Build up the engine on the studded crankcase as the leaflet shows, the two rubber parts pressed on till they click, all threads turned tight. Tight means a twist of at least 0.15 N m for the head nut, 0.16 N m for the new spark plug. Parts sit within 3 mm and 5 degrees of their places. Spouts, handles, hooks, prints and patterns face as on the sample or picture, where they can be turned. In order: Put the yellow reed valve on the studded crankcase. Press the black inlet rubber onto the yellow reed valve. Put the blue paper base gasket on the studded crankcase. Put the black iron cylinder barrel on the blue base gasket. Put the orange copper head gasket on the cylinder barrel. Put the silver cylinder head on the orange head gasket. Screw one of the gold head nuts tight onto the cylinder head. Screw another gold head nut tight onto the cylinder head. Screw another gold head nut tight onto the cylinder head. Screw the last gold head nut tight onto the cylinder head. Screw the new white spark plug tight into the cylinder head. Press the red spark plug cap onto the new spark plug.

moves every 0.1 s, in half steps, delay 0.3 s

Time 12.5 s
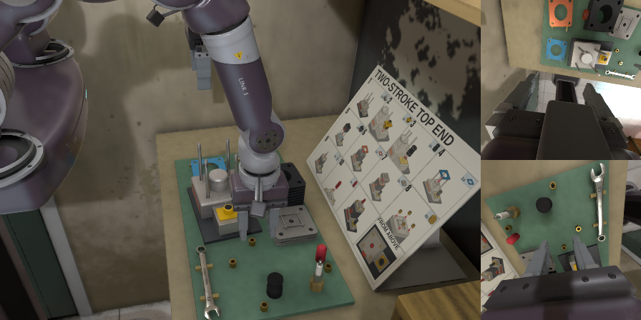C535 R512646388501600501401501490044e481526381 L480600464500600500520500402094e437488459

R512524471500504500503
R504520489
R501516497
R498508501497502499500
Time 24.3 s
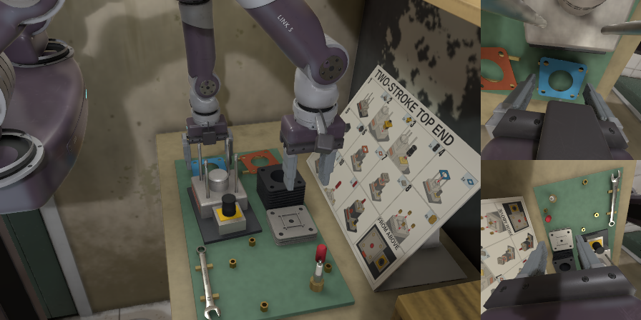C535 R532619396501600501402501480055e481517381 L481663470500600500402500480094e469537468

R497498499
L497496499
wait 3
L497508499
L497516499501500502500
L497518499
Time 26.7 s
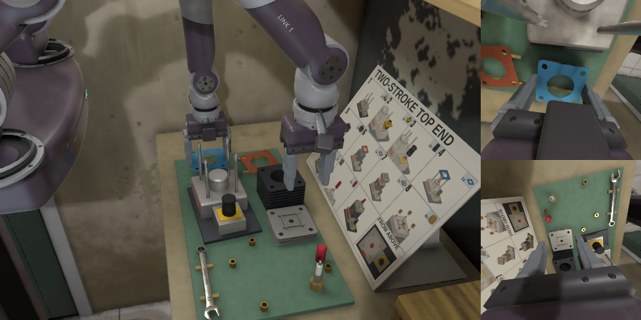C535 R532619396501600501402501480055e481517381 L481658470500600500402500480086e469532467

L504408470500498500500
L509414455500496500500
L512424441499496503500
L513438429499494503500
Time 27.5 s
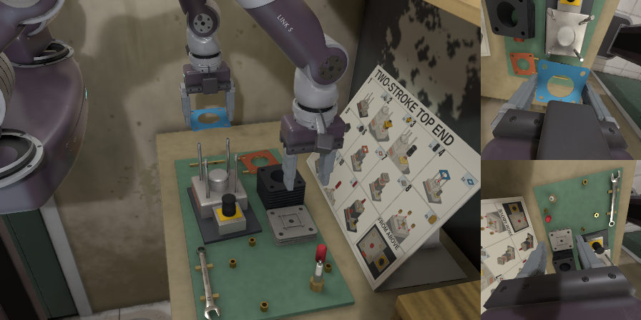C535 R532619396501600501402501480055e481517381 L484622457500600501403500477086e453503455

L508534464
L502530484
L498522494
L498516496
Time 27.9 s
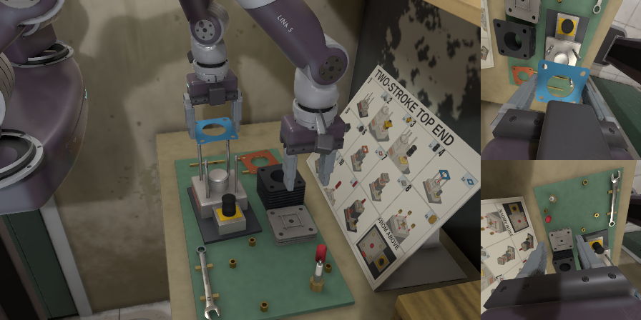C535 R532619396501600501402501480055e481517381 L488623441500600501404500472086e454504446

L499512498
hold
hold
hold
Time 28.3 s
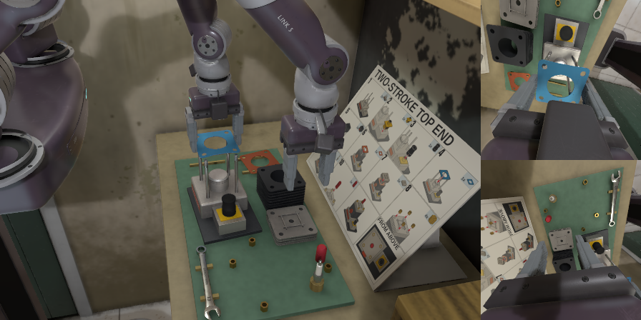C535 R532619396501600501402501480055e481517381 L489628439500600500404500472086e458508444

hold
hold
hold
L496498502
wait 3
L498502501500498500500
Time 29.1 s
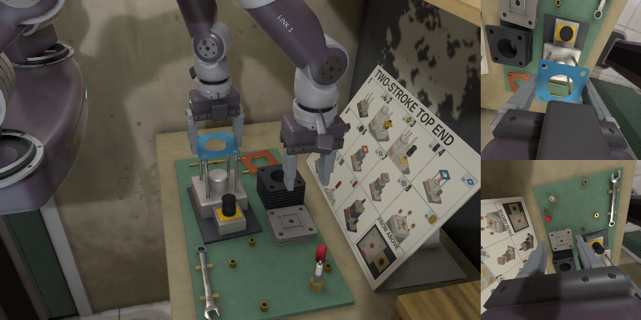C535 R532619396501600501402501480055e481517381 L489629439500600500404500472086e458509444

L499506503
L500506504
L499506503
L498508501
L498510501
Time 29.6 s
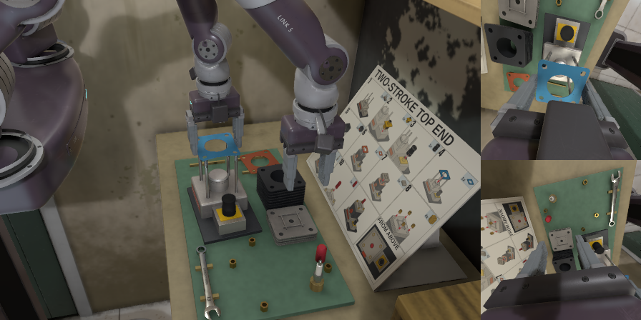C535 R532619396501600501402501480055e481517381 L489630440500600500404500471086e458510444

L500510500
L500510500
L498510501
L496508502
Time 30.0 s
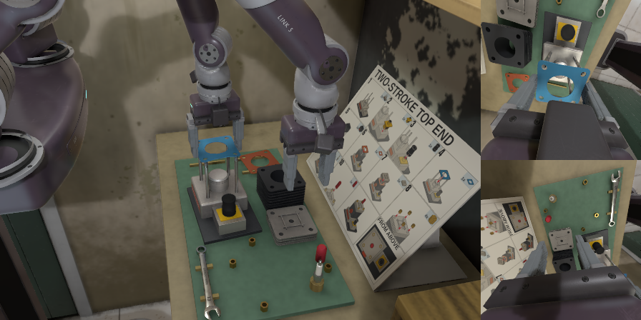C535 R532619396501600501402501480055e481517381 L489632440500600500404500471086e459511444

L497504499
L497500499
hold
hold
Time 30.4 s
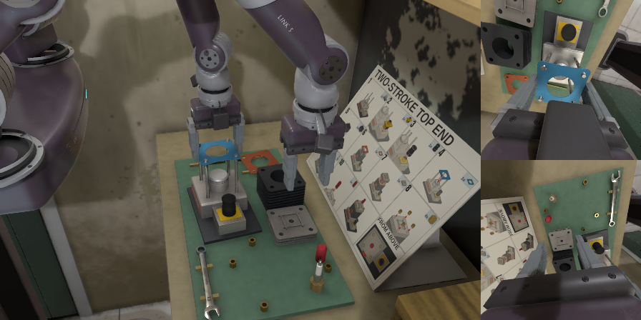C535 R532619396501600501402501480055e481517381 L489634440500600500404500471086e461513444

L498510501
L498524501
L498534501
L497538499
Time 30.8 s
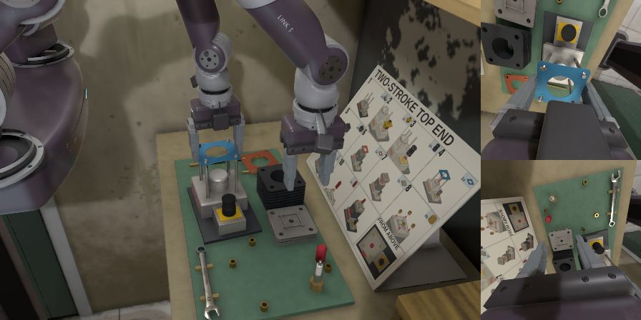C535 R532619396501600501402501480055e481517381 L489634440500600500404500471086e461513444

L496540500
L498540501
L498538501
L498538501
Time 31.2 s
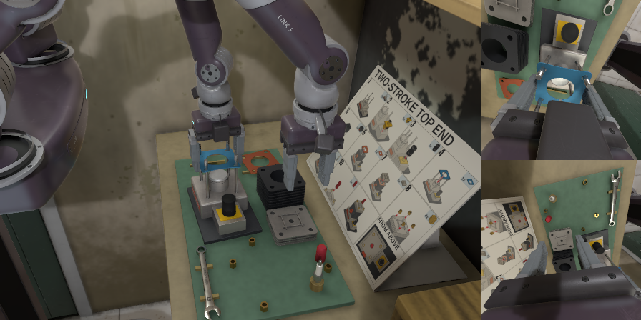C535 R532619396501600501402501480055e481517381 L489642440500600500404500471086e464519443

L496538500
L497534499
L498526501
L498516501
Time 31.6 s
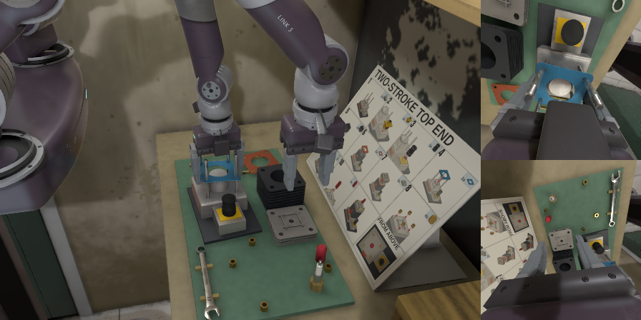C535 R532619396501600501402501480055e481517381 L489651440500600500404500471086e467526443

L496508502
hold
hold
L497498499500498500508
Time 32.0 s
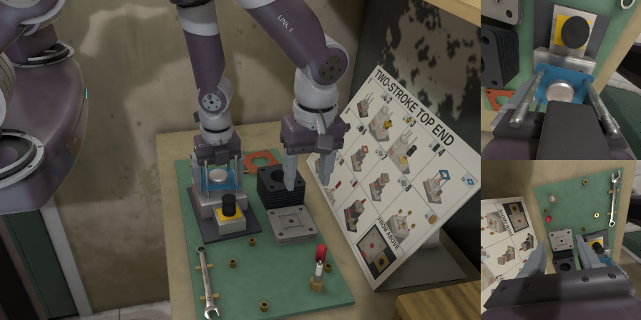C535 R532619396501600501402501480055e481517381 L489656440500600500404500471086e469532442

hold
hold
hold
hold
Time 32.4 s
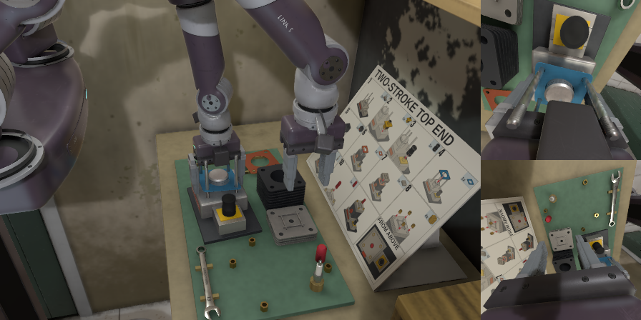C535 R532619396501600501402501480055e481517381 L489656440500600500404500471094e469532442

L498498501
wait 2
L498478501
L498456501
L498426501
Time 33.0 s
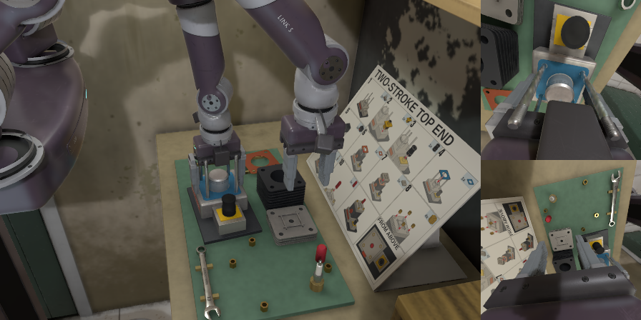C535 R532619396501600501402501480055e481517381 L489656440500600500404500470094e469532442

L498404501500500500496
L506394499
L518396501500502500486
L540406502
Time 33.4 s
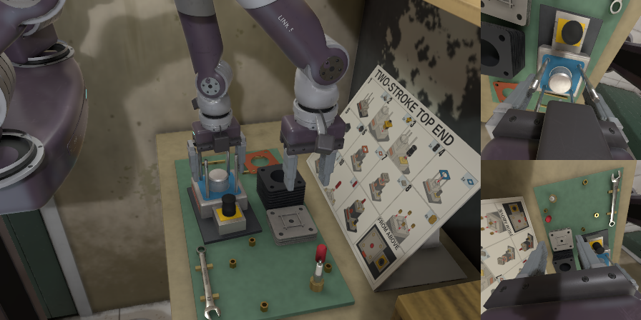C535 R532619396501600501402501480055e481517381 L489645440500600500404500470092e466524443

L565422505501502502481
L585462505501502502500
L592504506500502500489
L580548505500502500500
